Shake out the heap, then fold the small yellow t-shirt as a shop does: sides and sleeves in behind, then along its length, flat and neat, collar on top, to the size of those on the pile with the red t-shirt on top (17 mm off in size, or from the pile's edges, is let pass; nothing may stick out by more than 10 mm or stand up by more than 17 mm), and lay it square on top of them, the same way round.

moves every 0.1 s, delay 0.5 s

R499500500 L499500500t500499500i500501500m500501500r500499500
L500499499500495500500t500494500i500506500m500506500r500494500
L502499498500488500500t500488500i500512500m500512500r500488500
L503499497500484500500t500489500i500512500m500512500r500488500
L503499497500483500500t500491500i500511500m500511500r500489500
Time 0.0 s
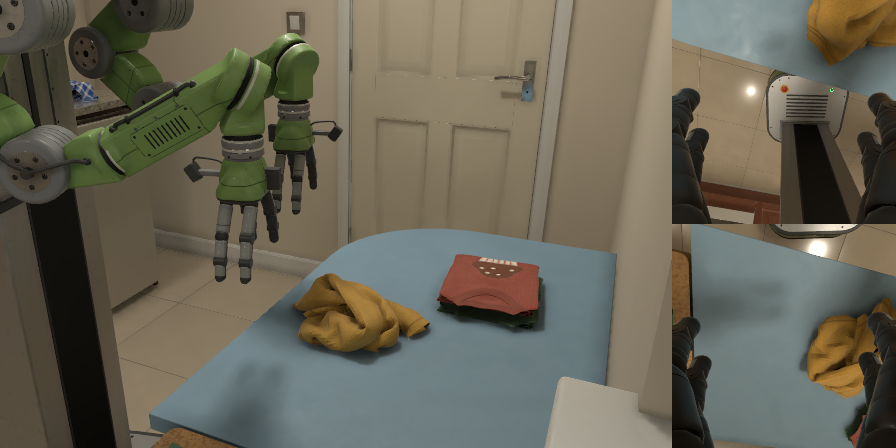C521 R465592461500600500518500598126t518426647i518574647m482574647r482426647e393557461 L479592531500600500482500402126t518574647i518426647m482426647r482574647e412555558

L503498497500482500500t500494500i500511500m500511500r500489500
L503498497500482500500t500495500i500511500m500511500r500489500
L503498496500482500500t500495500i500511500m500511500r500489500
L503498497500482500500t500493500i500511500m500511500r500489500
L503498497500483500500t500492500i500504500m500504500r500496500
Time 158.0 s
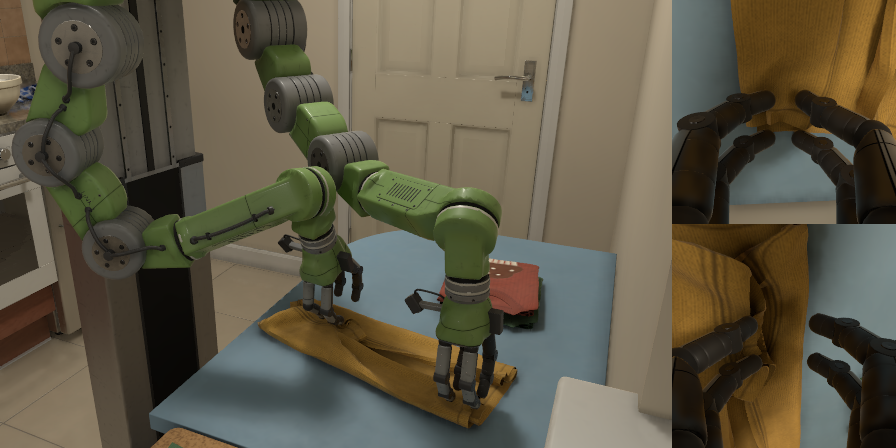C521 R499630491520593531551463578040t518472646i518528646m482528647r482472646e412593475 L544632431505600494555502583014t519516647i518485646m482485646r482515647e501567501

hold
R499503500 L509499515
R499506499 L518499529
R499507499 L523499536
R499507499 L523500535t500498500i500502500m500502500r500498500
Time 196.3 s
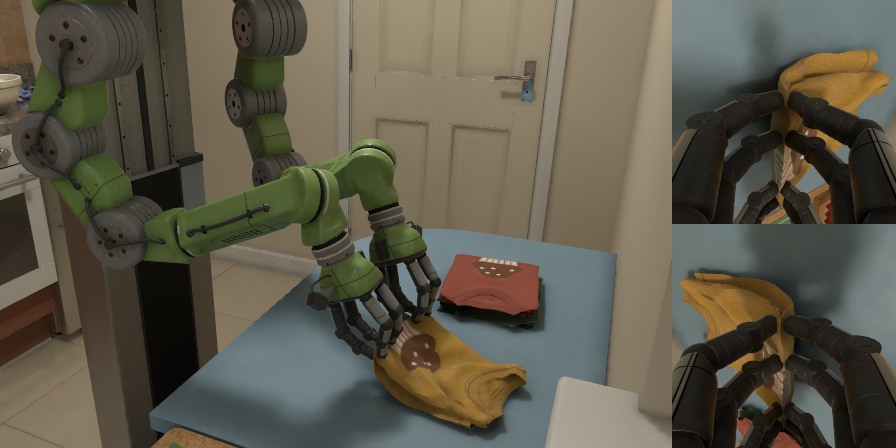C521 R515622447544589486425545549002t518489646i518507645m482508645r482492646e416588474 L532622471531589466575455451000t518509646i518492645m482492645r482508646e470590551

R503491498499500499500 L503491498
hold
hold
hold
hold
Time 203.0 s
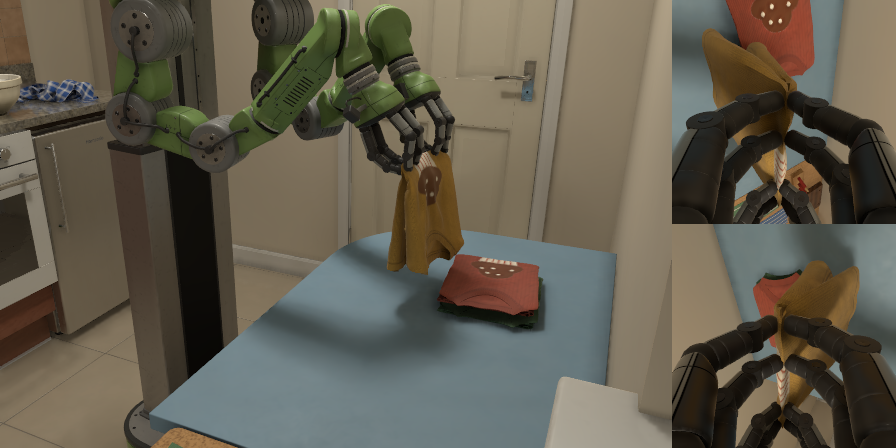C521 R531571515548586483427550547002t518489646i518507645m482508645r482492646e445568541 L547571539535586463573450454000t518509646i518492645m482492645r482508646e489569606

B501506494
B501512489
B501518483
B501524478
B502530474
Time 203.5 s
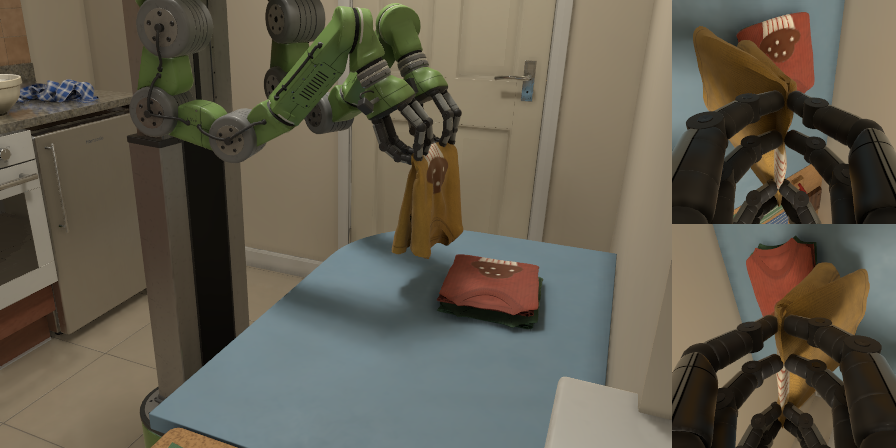C521 R535571525548586483427550547002t518489646i518507645m482508645r482492646e449568551 L551571549535586463573450453000t518509646i518492645m482492645r482508646e494569616

B503535470
B504539465
B504543461
B505547457
B505552454
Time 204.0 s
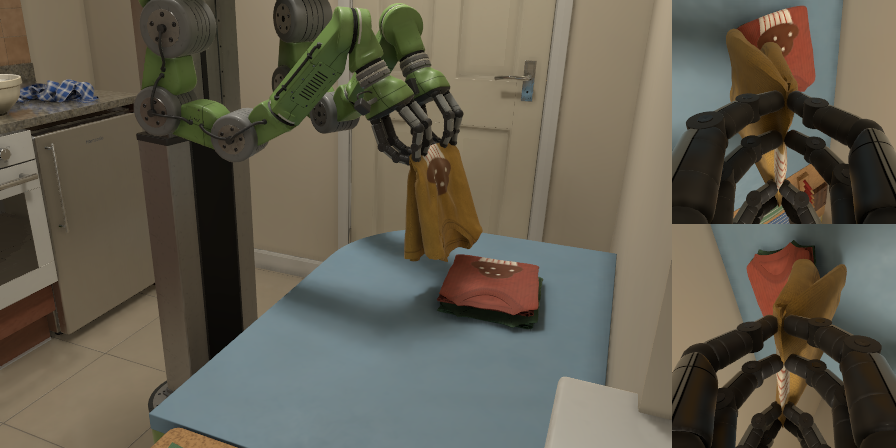C521 R535571526547586480430550551002t518489646i518507645m482508645r482492646e451568558 L553571549533586461570450449000t518509646i518492645m482492645r482508646e500569620

B506556450
B506559447
B507561445
B507564443
B508566440
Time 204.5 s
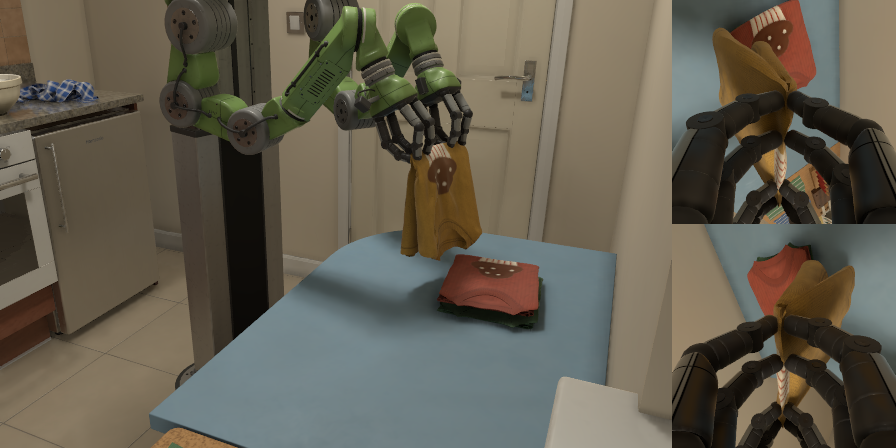C521 R537571529544586474439550561002t518489646i518507645m482508645r482492646e458568573 L557571549527586457562450439000t518509646i518492645m482492645r482508646e516569627

B508568438
B509569437
B509571437
B508571436
B508571436
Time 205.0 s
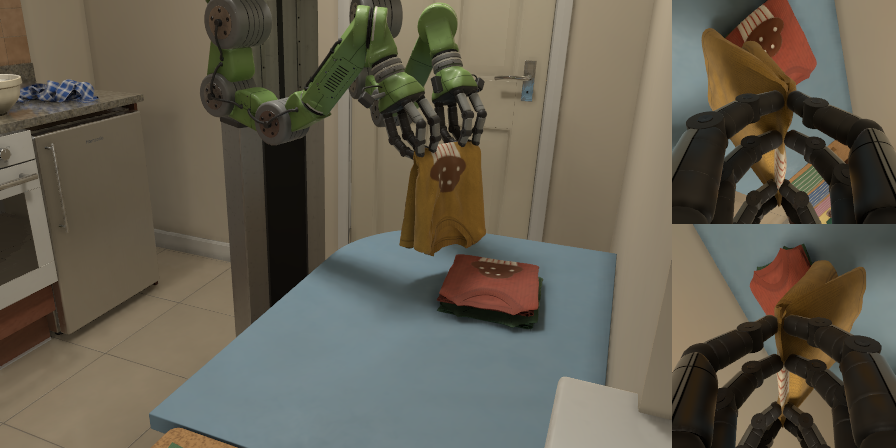C521 R540571534538586465452550572002t518489646i518507645m482508645r482492646e472568592 L564571549517586452548450428000t518509646i518492645m482492645r482508646e539569634

B508570437
B508569438
B508568439
B508567440
B508565442
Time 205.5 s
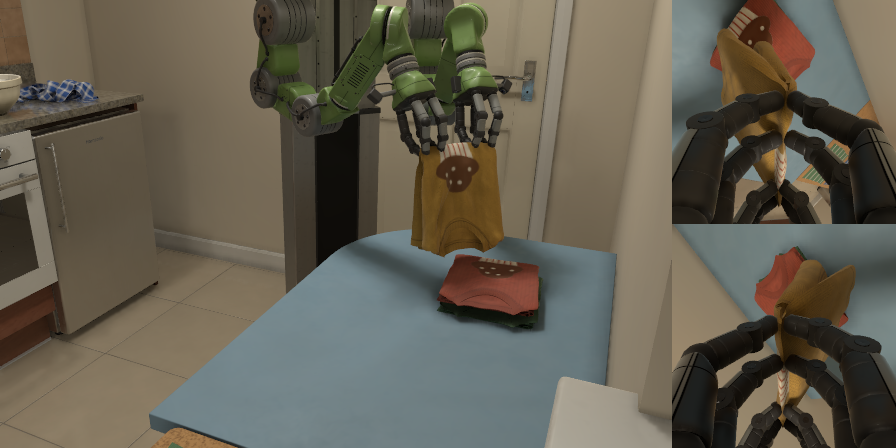C521 R545571538528586457470550581002t518489646i518507645m482508645r482492646e492568610 L572571547506586449530450419000t518509646i518492645m482492645r482508646e567569635

B507561444
B507558447
B506555450
B505552453
B504548457
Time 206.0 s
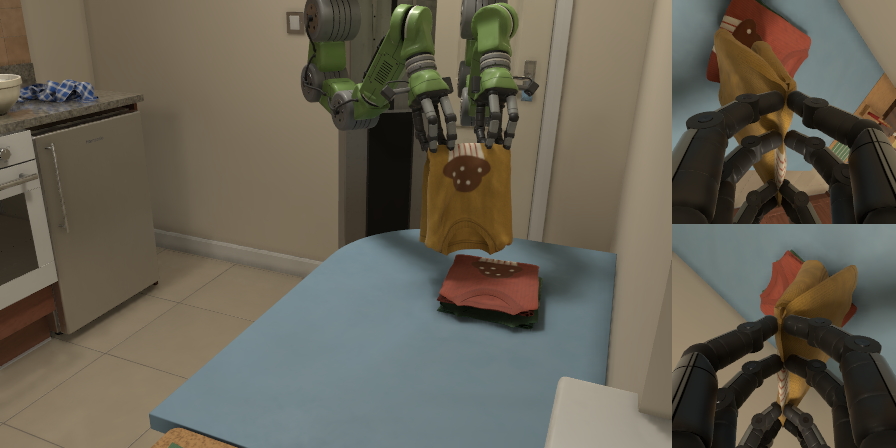C521 R549571540519586452487550586002t518489646i518507645m482508645r482492646e510568621 L578571543495586449513450414000t518509646i518492645m482492645r482508646e588569632

B504544461
B504539465
B503534469
B503529474
B502524478
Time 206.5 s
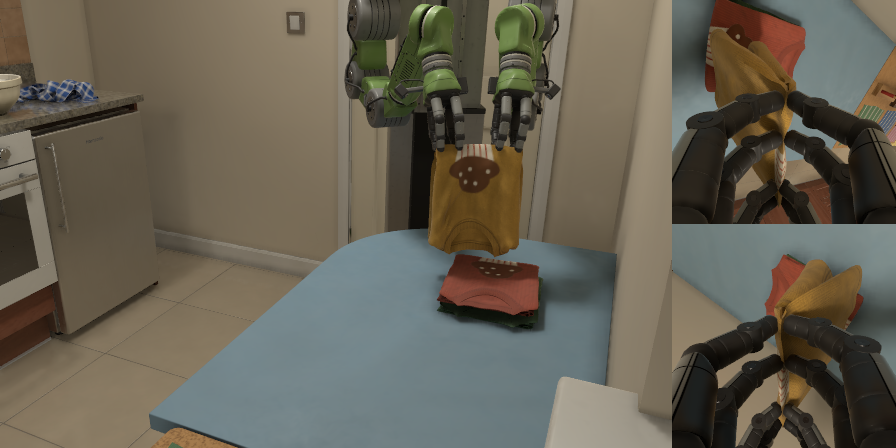C521 R554571542509586450505550586002t518489646i518507645m482508645r482492646e534568629 L583571539485586451495450413000t519509646i518492645m482492645r482508646e613569622

B501519483
B501513488
B501507494
hold
hold
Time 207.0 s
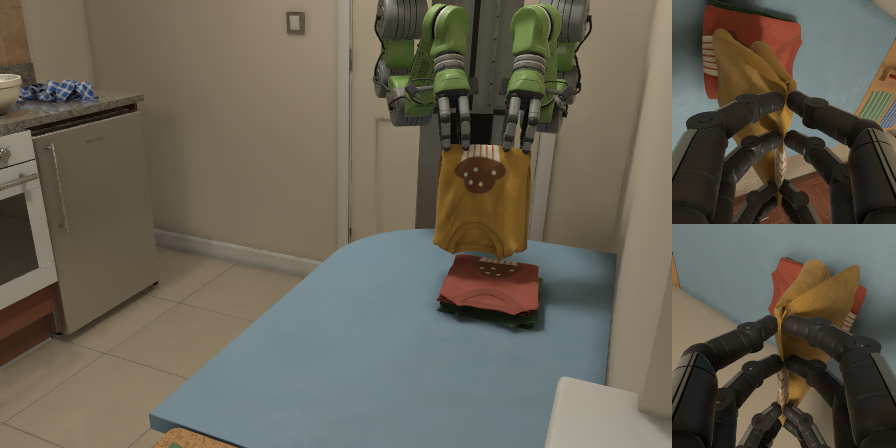C521 R557571542504586449514550585002t518489646i518507645m482508645r482492646e546568631 L585571536480586453486450414000t519509646i518492645m482492645r482508646e624569616

hold
hold
hold
hold
hold
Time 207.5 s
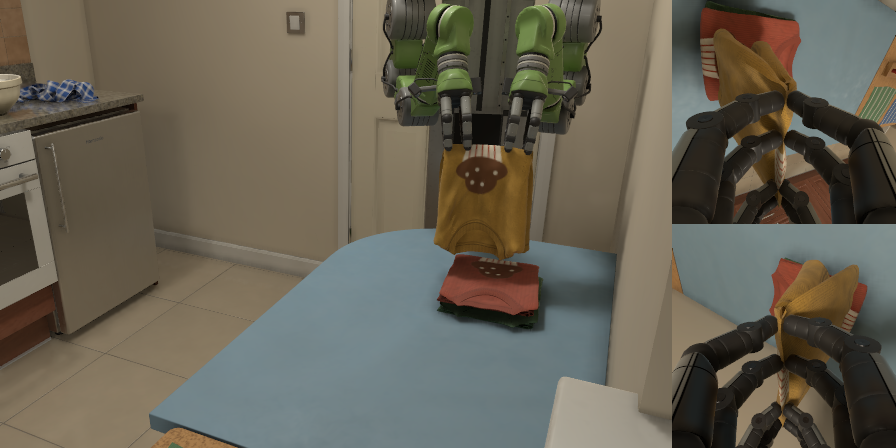C521 R558571542502586449516550585002t518489646i518507645m482508645r482492646e549568631 L585571535479586454484450415000t519509646i518492645m482492645r482508646e626569614

hold
hold
R499497486500502500500 L498497485500502500500
R498494471500504500500 L497494468500504500500
R497494463500504500500 L496494458500505500500
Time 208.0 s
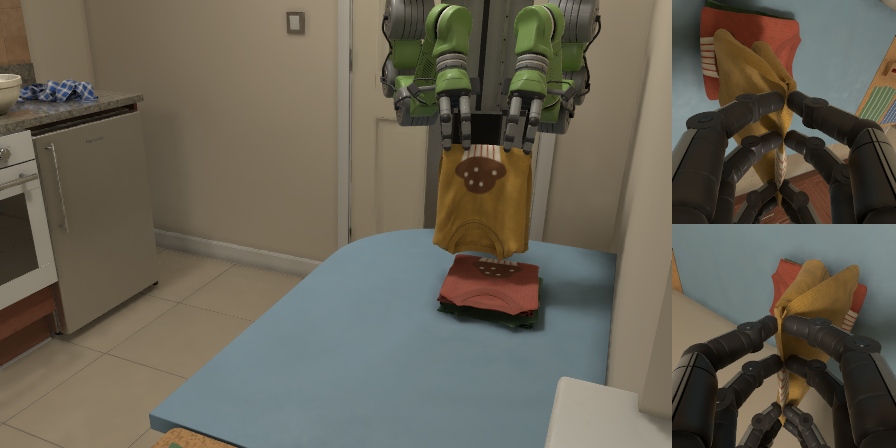C521 R557571542503586449516550585002t518489646i518507645m482508645r482492646e549568631 L585571535479586454484450415000t519509646i518492645m482492645r482508646e626569614

R497494463500504500500 L496494458500505500500
R497493464499505500500 L496493460499504500500
R497492466499505500500 L496492461498504501500
R496492467499505500500 L496492461499505501500
R496492466499505500500 L496492461499505501500
R497493464499504500500 L496492460499505500500
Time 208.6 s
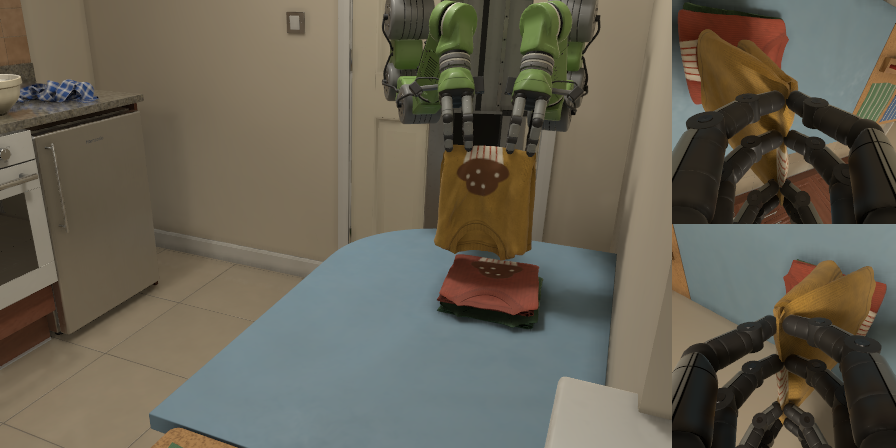C521 R556569530500586449520550584002t518489646i518507645m482508645r482492646e550563619 L584569522477587456479451415000t519509646i518492645m482492645r482508646e623563602

R497494465499504500500 L496493461499504500500
R496494475 L496493472
R495494485 L496494484
R495494491 L496494490
R495494491 L495494491
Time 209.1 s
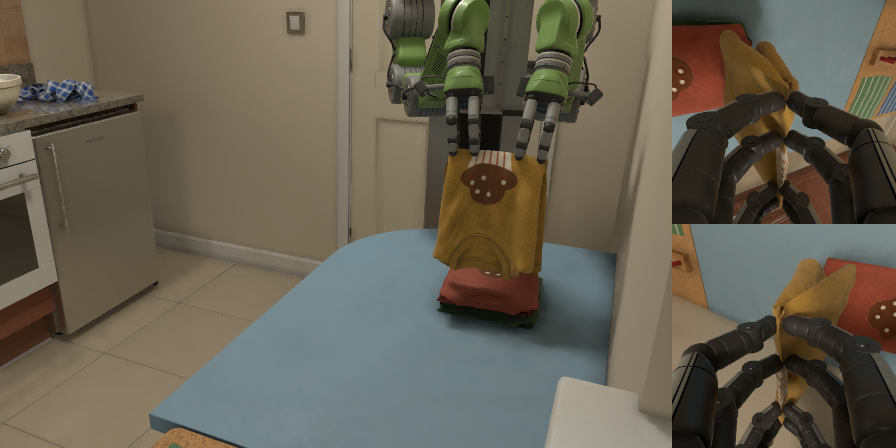C521 R555566511496586450527550582002t518489646i518507645m482508645r482492646e551555604 L582566501473586458473451417000t519509646i518492645m482492645r482508646e621554586

R495495490 L495494490
R495496490 L496496490
R497497493 L497497493
R498498496 L499498496
R499498498 L499497498
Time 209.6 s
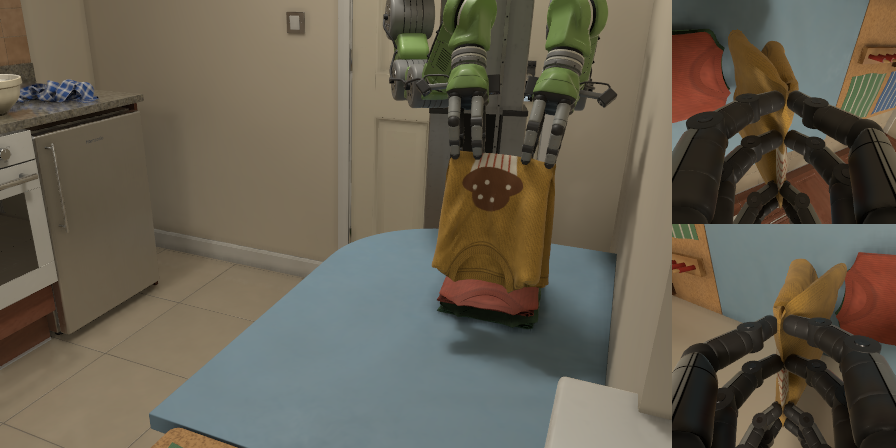C521 R553563499494586449530550581002t518489646i518507645m482508645r482492646e551549597 L580563488472586458470451418000t519509646i518492645m482492645r482508646e620546578

R499498499 L499497499
hold
hold
hold
hold
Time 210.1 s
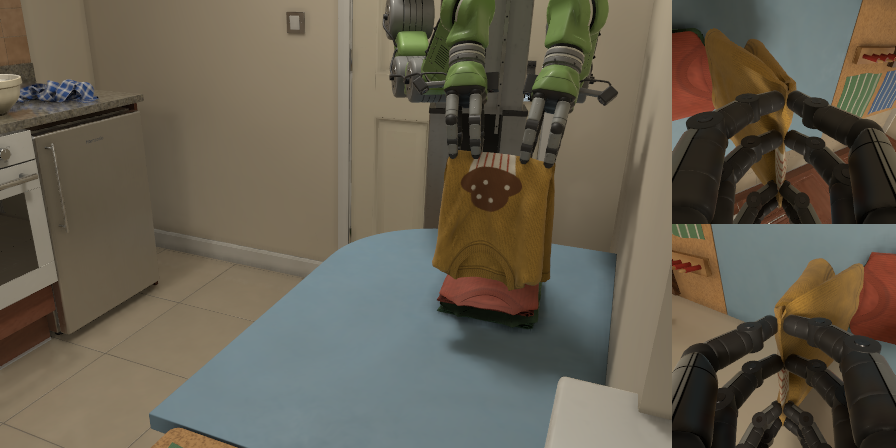C521 R551562495494586449530550581002t518489646i518507645m482508645r482492646e550546594 L578562484472586458470450418000t519509646i518492645m482492645r482508646e619543576

hold
R500498503 L501499502
L501499503
hold
hold
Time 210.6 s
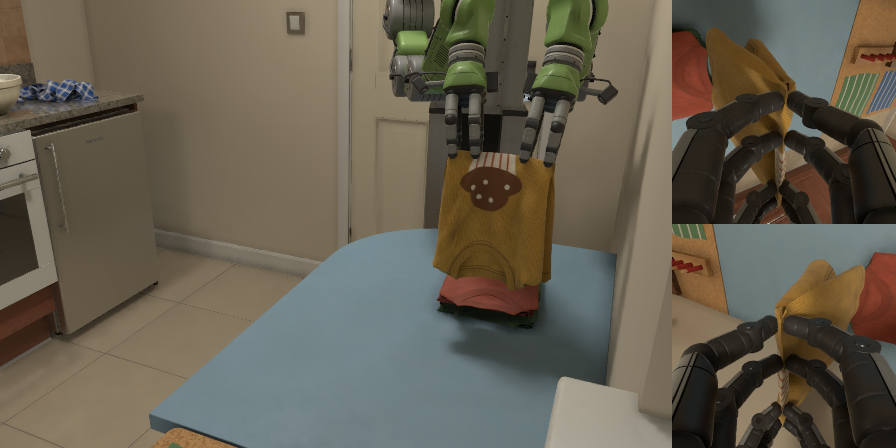C521 R551562494494586449530550581002t518489646i518507645m482508645r482492646e550546594 L578562483472586458470450419000t519509646i518492645m482492645r482508646e618542575

hold
hold
R500502501e500501498 L501502501e500501499
R500510501e500508498 L501509501e500509499
R500518502e500516499 L500518501e500517499
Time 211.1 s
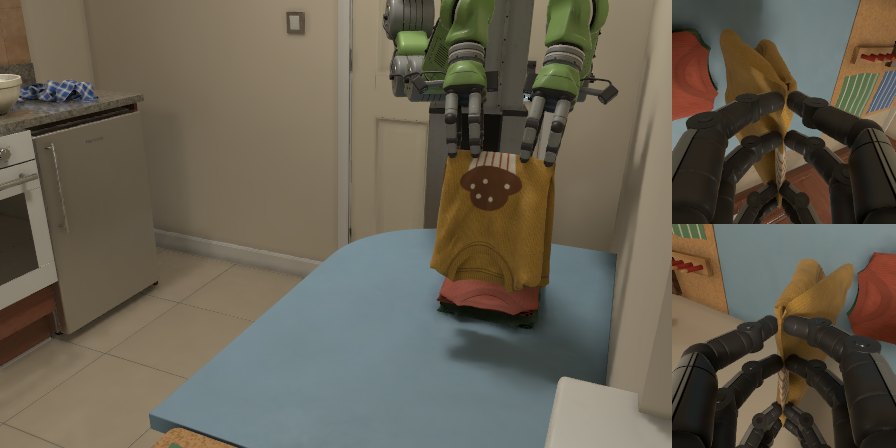C521 R551562494494586449530550581002t518489646i518507645m482508645r482492646e550546594 L578562484472586458470450419000t519509646i518492645m482492645r482508646e619543575

R500525502e500522500 L500525501e500522500
R500522501e500521499 L500523501e500521500
R500520501e500520498 L500520502e500520499
R500517501e500518498 L500517502e500519499
R500515502e500517498 L500515502e500517498
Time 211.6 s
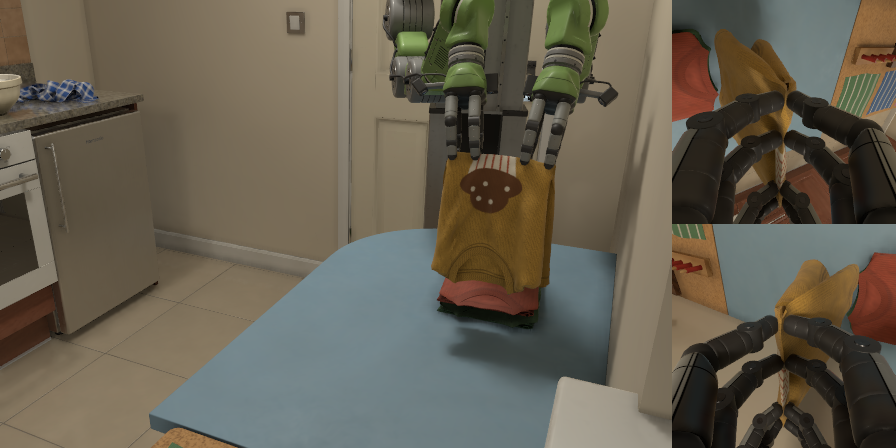C521 R551563494494586449530550581002t518489646i518507645m482508645r482492646e550547594 L578563483472586458470450419000t519509646i518492645m482492645r482508646e619544575

R500508502e500511497 L500508501e500511497
Le500504497
hold
L501499502
hold
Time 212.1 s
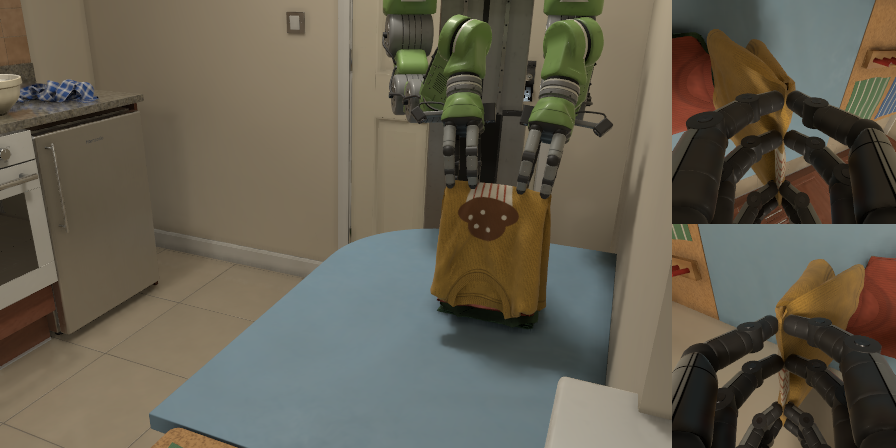C521 R551577494494586449530550581002t518489646i518507645m482508645r482492646e550561594 L578577484472586458470450419000t519509646i518492645m482492645r482508646e619558576

hold
hold
hold
hold
hold
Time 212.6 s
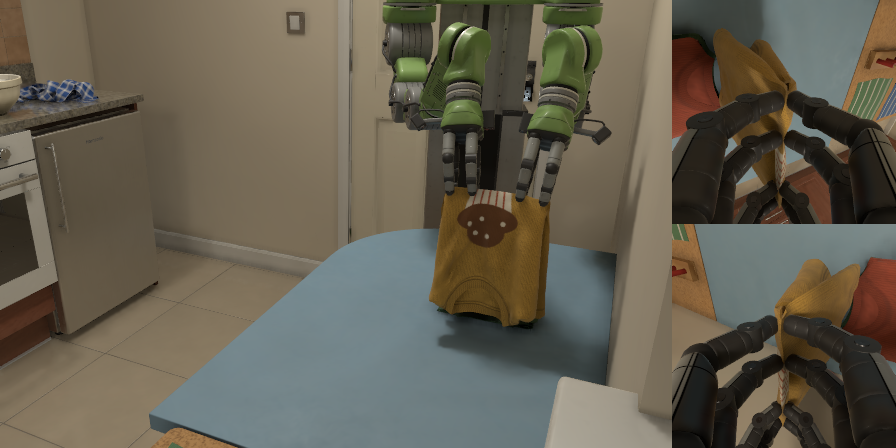C521 R551578494494586449530550581002t518489646i518507645m482508645r482492646e550562594 L578578483472586458470450419000t519509646i518492645m482492645r482508646e619559575

hold
hold
hold
hold
R499502502 L500501503
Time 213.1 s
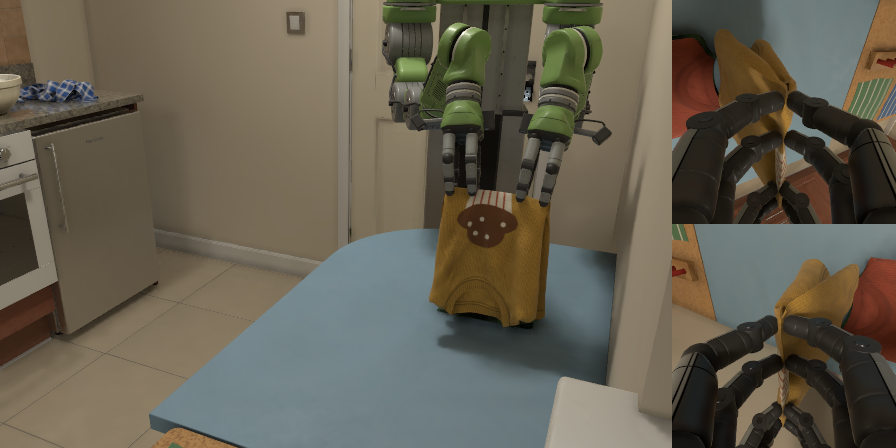C521 R551578494494586449530550581002t518489646i518507645m482508645r482492646e550562594 L578578483472586458470450419000t519509646i518492645m482492645r482508646e619559575

R499504503500501500500 L499503505
R498504504 L499504505499501500500
R499504505 L499505505
R500504506 L501505507
R502505508 L503505509
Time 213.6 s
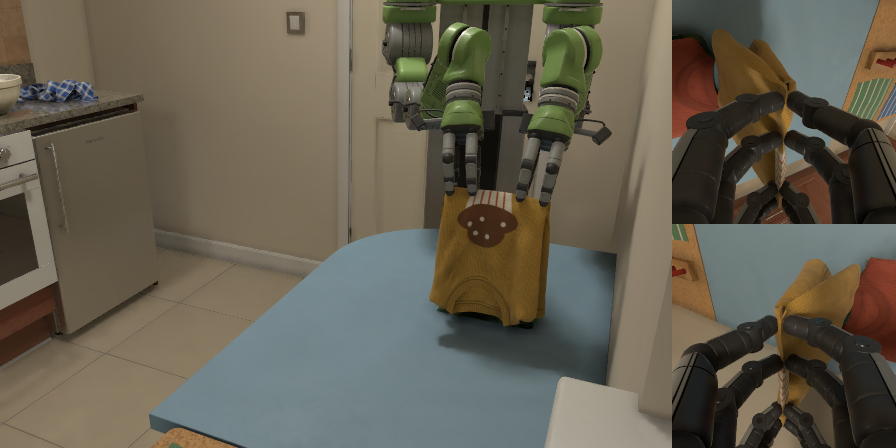C521 R551578494494586449530550581002t518489646i518507645m482508645r482492646e550562594 L578578483472586458470450419000t519509646i518492645m482492645r482508646e619559575

R503505509499500501500 L504504510499500501500
R503506509 L504506510
R504507512498500501500 L505507512498500501500
R505508515 L506508515
R506509516498500501500 L506509517498500500500
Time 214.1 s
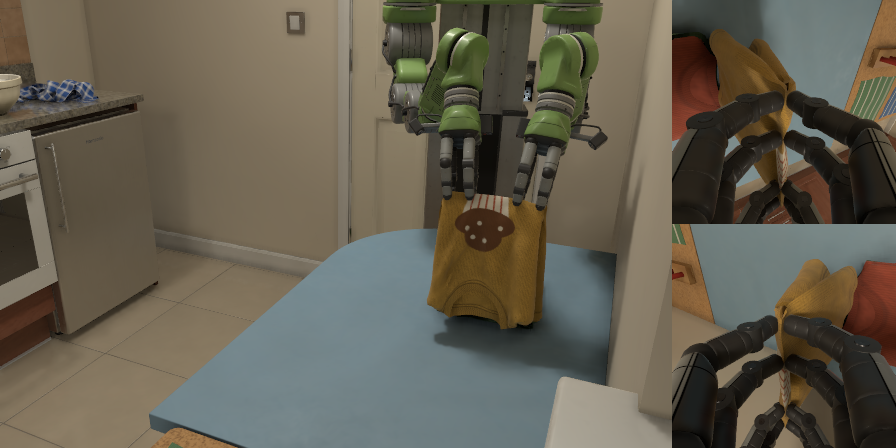C521 R550581496494586449530550581002t518489646i518507645m482508645r482492646e550565596 L577581486471586457470449419000t519509646i518492645m482492645r482508646e619563578

R506508516498500501500 L506509516498500501500
R506509515498500501500 L505509514498500501500
R505509513498500501500 L505508513498500501500
R504509512498500501500 L504509512498500501500
R504508511498500501500 L504509511498500500500
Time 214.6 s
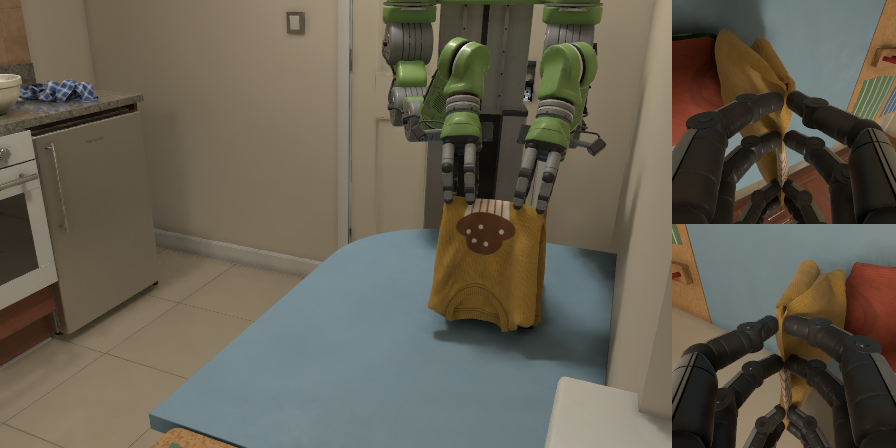C521 R552585502493584447530553580002t518489646i518507645m482508645r482492646e551573602 L580585492470584455471447421000t519509646i518492645m482492645r482508646e621572584

R503505508 L503504508
hold
hold
hold
hold
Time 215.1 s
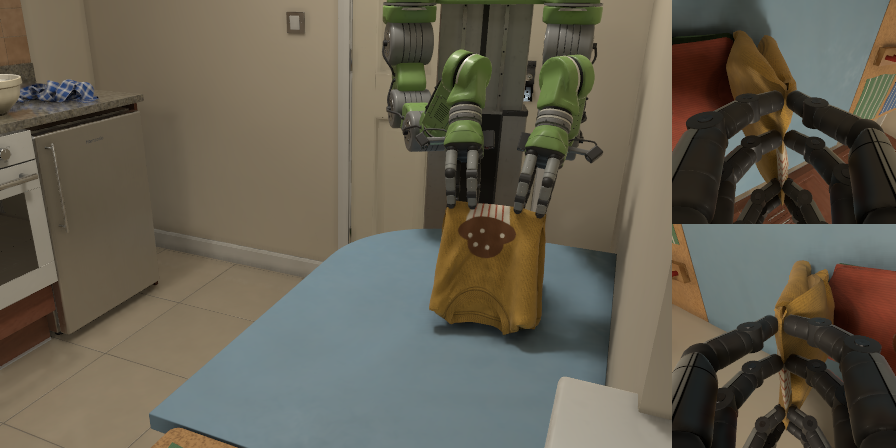C521 R555589508492582444529556578002t518489646i518507645m482508645r482492646e552579608 L582589498469582452472443423000t519509646i518492645m482492645r482508646e624579590

hold
hold
hold
L500500501
R501500503499500500500 L501501503499500501500
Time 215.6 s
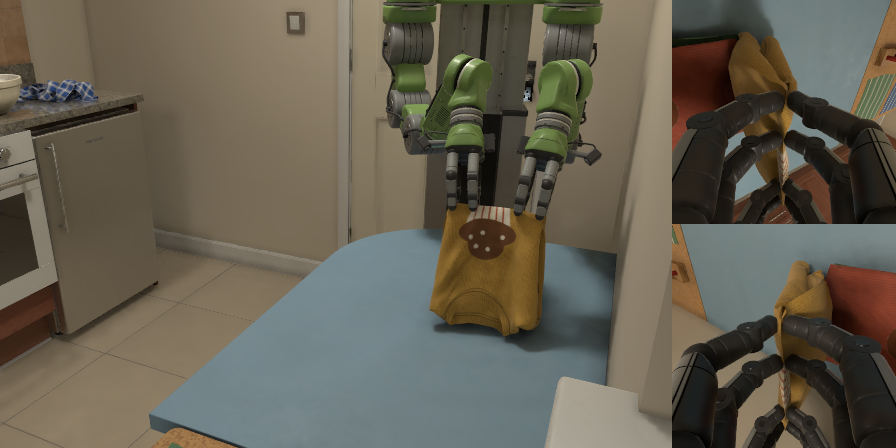C521 R556591510491582443528557577002t518489646i518507645m482508645r482492646e553581610 L583590500469581451471443423000t519509646i518492645m482492645r482508646e624581592

R503503508 L503503508
R505506513498500500500 L505506513498500501500
R506506515 L506507515
R506506515499500501500 L506507515
R506507514499500501500 L506506514499500500500
R506509514 L506508514498500500500
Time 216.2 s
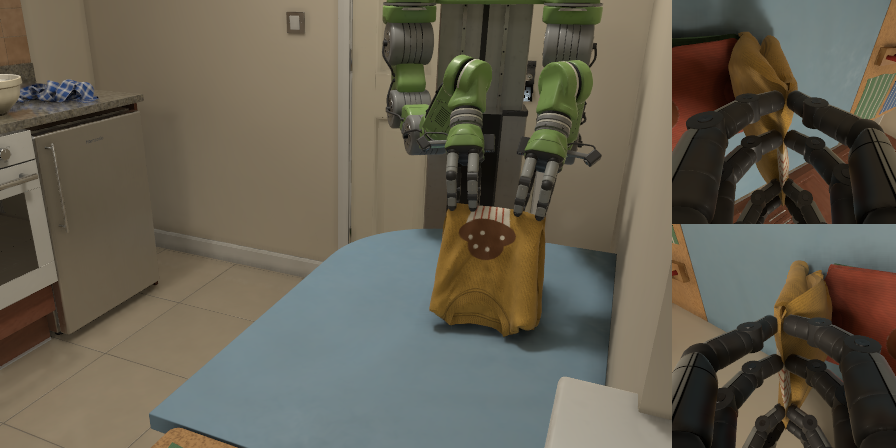C521 R556591511491581442528558577002t518489646i518507645m482508645r482492646e553582612 L583591501468581450472442423000t519509646i518492645m482492645r482508646e625582593

R506509515498500500500 L506509515
R506510516 L506510516499500501500
R506510516498500501500 L506510516498500501500
R505510516 L506510516
R505511516499500501500 L505511515499501500500
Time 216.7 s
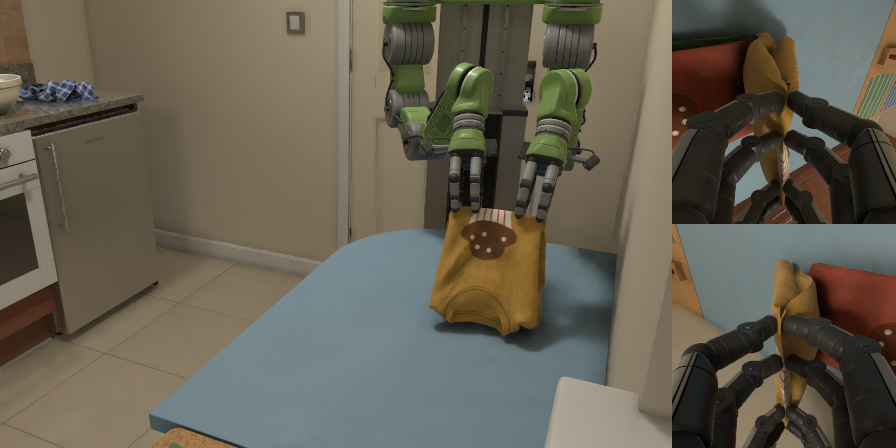C521 R559595517491580440528560575002t518489646i518507645m482508645r482492646e553586618 L586595507468579448472440425000t519509646i518492645m482492645r482508646e627587599

R505511515 L505511515499500500500
R505511514499501500500 L505511514499500500500
R505511513 L505511513499500501500
R505512513499500500500 L505512513
R505511513 L505512513
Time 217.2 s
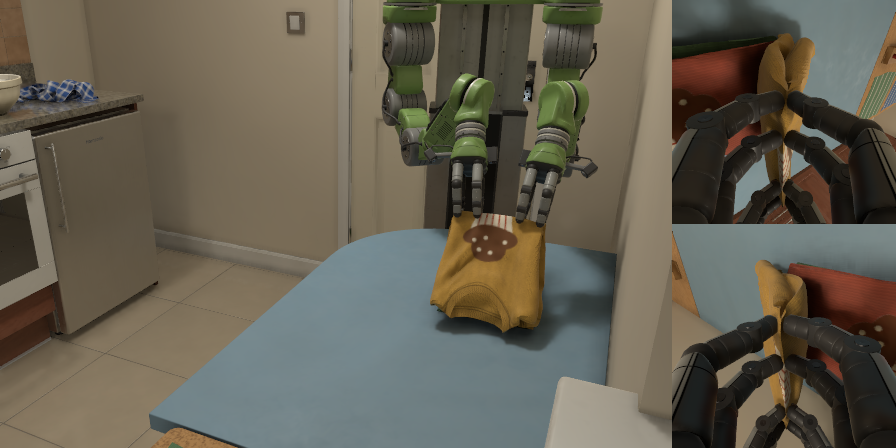C521 R562601526490578438527562573002t518489646i518507645m482508645r482492646e553593629 L589601516467577446473437427000t519509646i518492645m482492645r482508646e631595610

R505511513499500501500 L505511513499500500500
R504510511 L504509511
R502505507 L502505507
hold
hold
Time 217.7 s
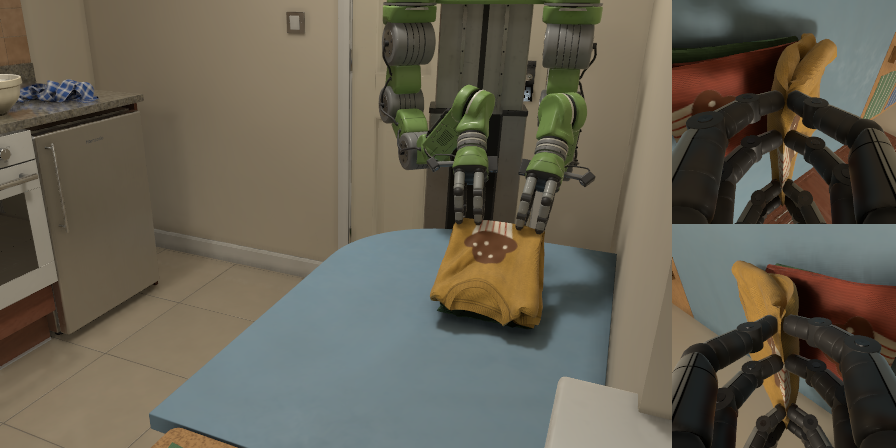C521 R564607533489577437527563572002t518489646i518507645m482508645r482492646e553598636 L592607523466576445474436428000t519509646i518492645m482492645r482508646e634600619

hold
hold
R500499501
R500499500
hold
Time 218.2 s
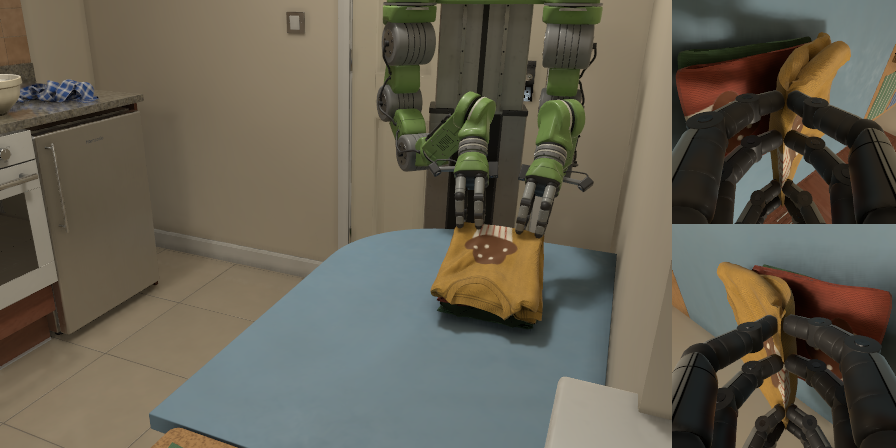C521 R565610536489576436527564572002t518489646i518507645m482508645r482492646e552599640 L593610525466576444474436428000t519509646i518492645m482492645r482508646e636602623

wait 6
R502504506499500500500 L502504505
R504508510 L504509510499500500500
R505511513 L505511513
R504511513499500500500 L505510513
R504511512 L504510512499500501500
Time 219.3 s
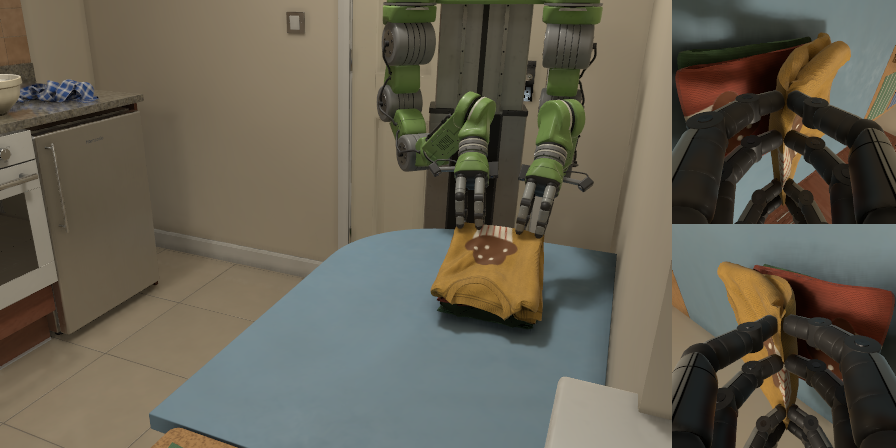C521 R565610535489576436527564572002t518489646i518507645m482508645r482492646e552599639 L593610525466576444474436428000t519509646i518492645m482492645r482508646e636602623

R505511511 L504510511
R504509510499500501500 L504511510499500500500
R503509509 L504509509
R503508508 L503508509
R502509508 L503508509499500500500
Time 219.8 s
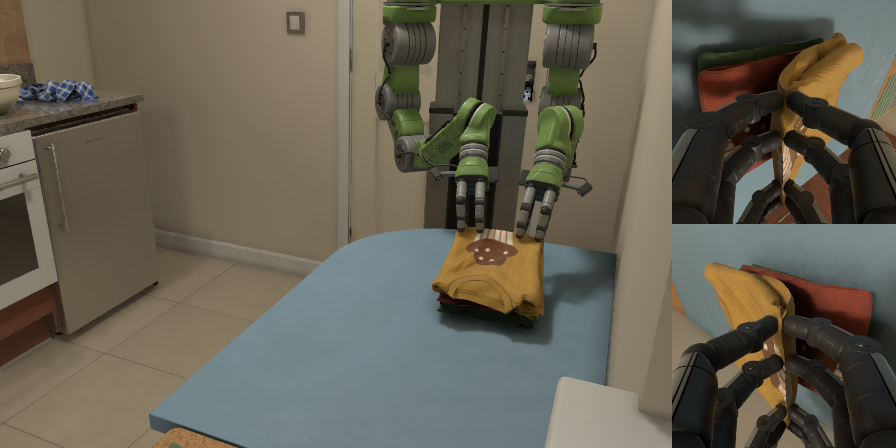C521 R567614540489575435527565571002t518489646i518507645m482508645r482492646e551602645 L594614530466576444474435429000t519509646i518492645m482492645r482508646e638604629

R502509508499500500500 L503509508
R502508507 L503508508499500501500
R503507507 L502508507
R502507506 L502507506
R502506505 L502506506
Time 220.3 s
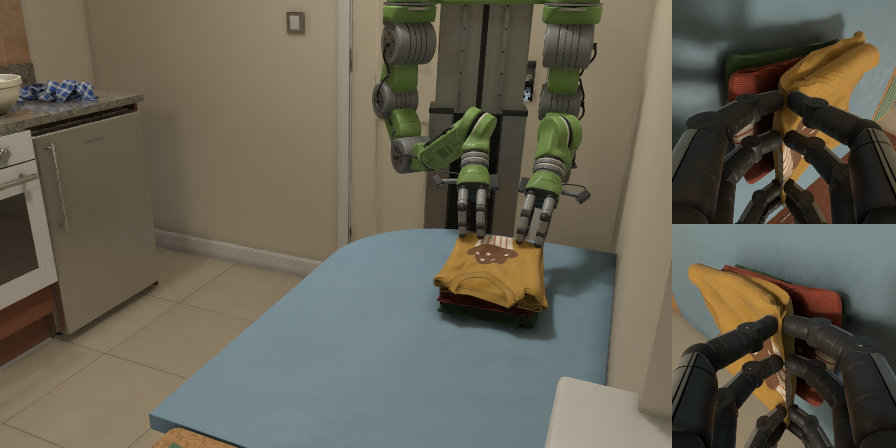C521 R569620545488575435526566570002t518489646i518507645m482508645r482492646e550604651 L596620535466574443474434430000t519509646i518493645m482492645r482508646e641607638

R501505505 L502505505
R501503504 L501503503
hold
hold
hold
